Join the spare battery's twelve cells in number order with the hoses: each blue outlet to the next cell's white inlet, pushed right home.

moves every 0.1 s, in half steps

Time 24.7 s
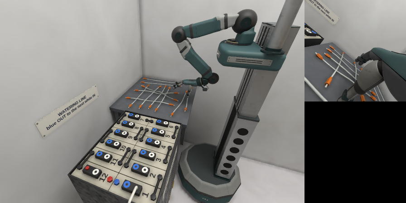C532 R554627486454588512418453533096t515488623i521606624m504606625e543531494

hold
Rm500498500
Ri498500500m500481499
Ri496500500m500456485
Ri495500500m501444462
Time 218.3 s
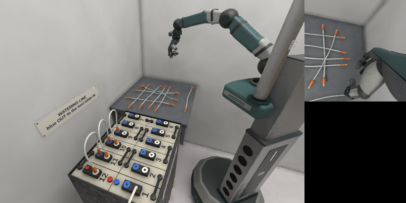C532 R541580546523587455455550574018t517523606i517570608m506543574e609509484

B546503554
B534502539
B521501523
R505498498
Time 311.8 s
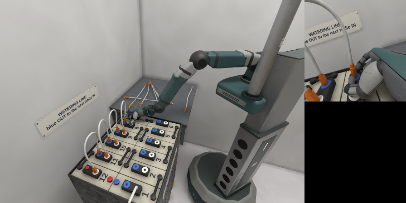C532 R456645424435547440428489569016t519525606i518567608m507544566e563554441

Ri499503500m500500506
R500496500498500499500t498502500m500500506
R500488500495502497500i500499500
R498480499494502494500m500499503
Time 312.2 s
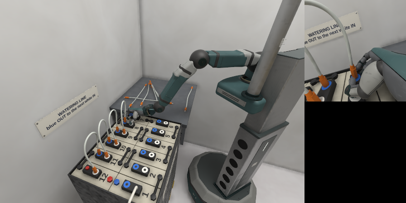C532 R456643424436547440429491569016t517526606i517569608m507544573e563553441

R496474498493502492500
R498474499491502491500
R498476499493502492500m500500501
R498484499494502494500
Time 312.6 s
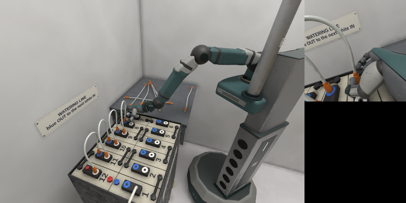C532 R456638424437548439430499571015t517526606i517568608m507543574e563547441

R498492499
hold
hold
R504500502t500505500i500495500
R504500505
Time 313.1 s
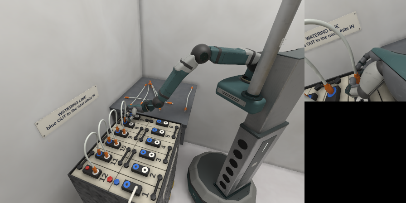C532 R456638424437547438430500571012t517528607i517566608m507544574e563546441

Ri500495500
R501498503500500500500i501495500
Ri501495500
Rt501501500i501495500
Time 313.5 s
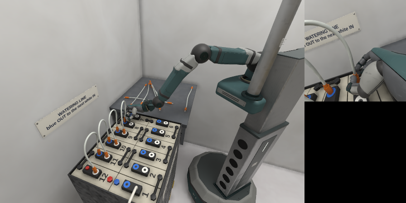C532 R456638424437548438430500571006t517531606i518560608m507544574e564546441

Rt500502500i500495500
Rt500503500i500495500
Rt500504500i500495500
Rt500504500i501495500
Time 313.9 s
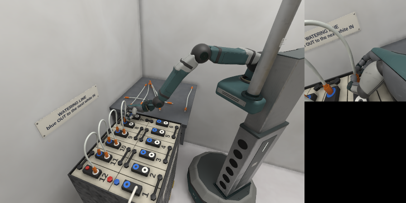C532 R456638424437547438430500571001t517534607i519556609m507544574e564546441

Rt501504497i501495497m500500499
Rt502515491i503485490m500500497
Rt503524483i505477481
Rt504526482i506476480m500500497
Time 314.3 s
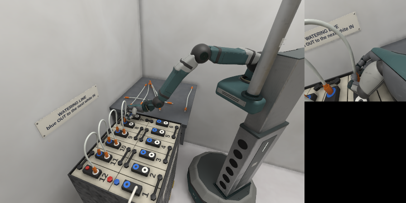C532 R456638424437547438430500571000t518536605i519554607m507544572e564546441

Rm500500497
Rt503524484i505478482m500500497
R503500499t504525483i506476481m500500497
R497500494t503524484i505477482m500500497
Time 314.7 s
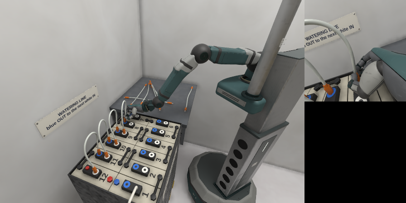C532 R456638424437547438430500571000t518536606i519554608m507544568e563546441

R493500487500498500500t503521487i505479485m500500497
Rt502517490i504483488m500500497
Ri504483489m500500497
R500504500t502519489i504481487m500500497
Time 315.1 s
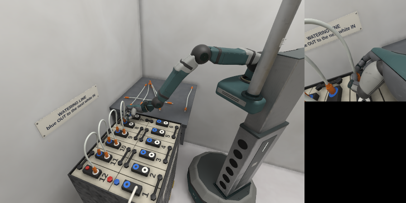C532 R455638423437547438429500571000t518536605i519554608m507544564e563546440

R501510498t503522486i505479484m500501498
R502516496t504524484i506477482
R502522496t504526482i506476480
R502528496i506476481
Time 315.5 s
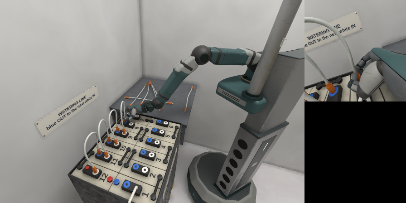C532 R455638422437547438429499571000t518537604i519554607m507545563e563548440

R504532497
R504536497t504525484
R504538497
R505532496
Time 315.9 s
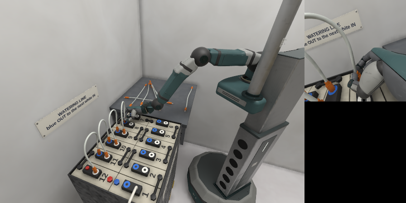C532 R455640422437547438429499571000t519537604i519554606m507545563e563550440

hold
hold
R504514500
R502500501
R501498503
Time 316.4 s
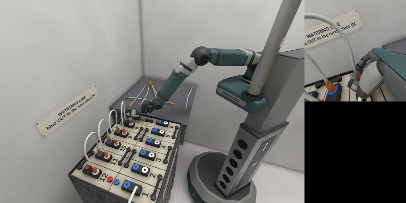C532 R455640422438548438429499571000t518537604i519554606m507545563e563549440

Rt503525484i505476483
hold
hold
Rt503522486i505479485m500500501
Rt501510495i502492494m500499505
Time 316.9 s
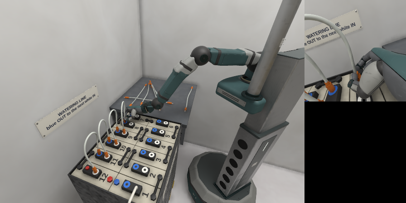C532 R455640422438547438429500571000t518537605i519554607m507545563e563548440

Rt499494501i499510500m499501507
Rt499488503i498516501m499499509
Rt498486503i493518501m500499507
Rt499489503i496510501
